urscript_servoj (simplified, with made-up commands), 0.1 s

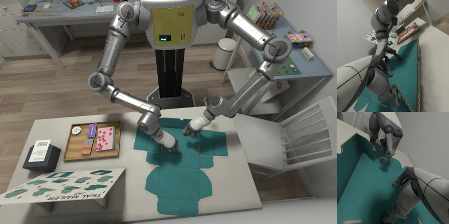R joints 49 37 -59 94 56 -50 7, 674 -66 18, 3 2 -100, 58 82 4, 58, tips 10 -4 134, 17 93 139, 7 48 68, -11 46 60. L joints 76 50 -107 92 -38 2 117, 621 52 53, 16 -16 -97, -41 88 -22, 22, tips 15 -23 122, 17 -77 124, 7 -47 80, -11 -43 71. Torso joints 729. Base. Camera 963 -89 873, -51 3 -86, 8 100 -1
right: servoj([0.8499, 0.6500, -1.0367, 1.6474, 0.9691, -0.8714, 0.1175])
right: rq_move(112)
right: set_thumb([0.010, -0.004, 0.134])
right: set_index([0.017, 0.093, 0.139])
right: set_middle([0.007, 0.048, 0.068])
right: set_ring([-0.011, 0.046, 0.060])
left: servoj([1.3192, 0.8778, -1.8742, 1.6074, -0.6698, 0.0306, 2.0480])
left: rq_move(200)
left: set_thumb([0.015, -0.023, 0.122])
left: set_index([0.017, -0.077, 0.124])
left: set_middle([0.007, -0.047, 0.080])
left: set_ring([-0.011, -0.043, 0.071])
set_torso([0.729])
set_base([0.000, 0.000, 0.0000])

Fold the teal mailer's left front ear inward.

right: servoj([0.8523, 0.6268, -1.0602, 1.5951, 0.9825, -0.8738, 0.0932])
right: rq_move(149)
right: set_thumb([0.012, 0.043, 0.131])
right: set_index([0.019, 0.062, 0.136])
right: set_ring([-0.011, 0.046, 0.061])
left: servoj([1.3514, 0.8580, -1.9403, 1.6625, -0.6665, -0.0485, 2.0755])
left: rq_move(201)
left: set_thumb([0.015, -0.024, 0.121])
left: set_ring([-0.011, -0.043, 0.072])
set_torso([0.727])
